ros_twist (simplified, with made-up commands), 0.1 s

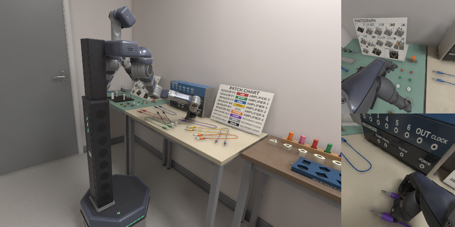R 551 -169 9, -14 38 -91, 94 35 0, 11, tips 17 28 106, 18 65 108, 6 44 74, -10 40 66, -22 39 60. L 423 435 251, 10 -42 -90, -81 -57 18, 96, tips 15 12 123, 21 -106 124, 4 -106 125, -13 -107 122, -28 -104 102. Base. Camera -505 -1116 496, 64 70 -30, 75 -66 6

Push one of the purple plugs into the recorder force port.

right_twist: {linear: {x: -0.003, y: 0.010, z: -0.030}, angular: {x: 0.00, y: 0.00, z: 0.00}}
right_gripper: {position: 0.012}
right_thumb: {thumb_x: 0.000, thumb_y: 0.000, thumb_z: 0.000}
right_index: {index_x: 0.000, index_y: 0.000, index_z: 0.000}
right_middle: {middle_x: 0.000, middle_y: 0.000, middle_z: 0.000}
right_ring: {ring_x: 0.000, ring_y: 0.000, ring_z: 0.000}
right_little: {little_x: 0.000, little_y: 0.000, little_z: 0.000}
left_twist: {linear: {x: 0.000, y: 0.000, z: 0.000}, angular: {x: 0.00, y: 0.00, z: 0.00}}
left_gripper: {position: 0.096}
left_thumb: {thumb_x: 0.000, thumb_y: 0.000, thumb_z: 0.000}
left_index: {index_x: 0.000, index_y: 0.000, index_z: 0.000}
left_middle: {middle_x: 0.000, middle_y: 0.000, middle_z: 0.000}
left_ring: {ring_x: 0.000, ring_y: 0.000, ring_z: 0.000}
left_little: {little_x: 0.000, little_y: 0.000, little_z: 0.000}
cmd_vel: {linear: {x: 0.000, y: 0.000}, angular: {z: 0.00}}
